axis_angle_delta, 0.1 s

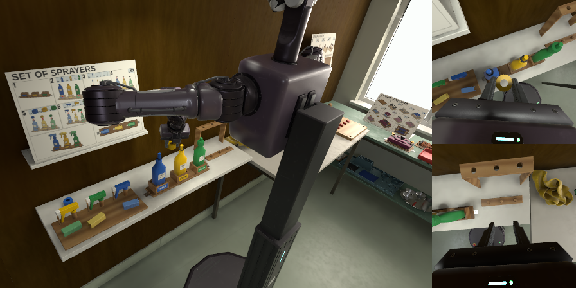R 412 -299 1053, 18 0 -98, -1 -100 0, 40. L 388 147 1074, 39 -19 -90, -44 -90 0, 35. Base. Camera -351 731 1691, 55 -65 -53, -70 -70 13

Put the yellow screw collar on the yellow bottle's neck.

right position: 0.1 -0.1 0.0; rotation: 0.16 0.98 0.14 0.1
left position: 1.0 -5.1 -1.2; rotation: 0.02 0.19 -0.98 3.1; gripper: 0.0
base: 0.0 0.0 0.0
